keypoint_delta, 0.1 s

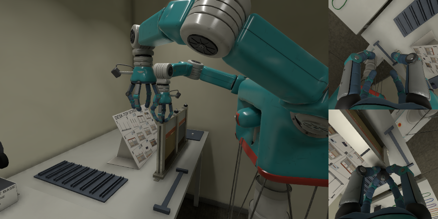R -4 200 775, 0 100 1, -20 1 -98, 22, tips 0 -18 123, 17 0 122, 0 17 122, -18 0 122. L -66 104 576, 0 100 0, -96 0 28, 50, tips 0 32 123, 32 0 123, 0 -32 123, -32 0 123. Base. Camera 477, 1 19 98, 100 -3 0

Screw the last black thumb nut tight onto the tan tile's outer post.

R501499500494501505504501494t500498500i502500500m500503500r498500500 L500500500505500498496500501t500500500i500500500m500500500r500500500
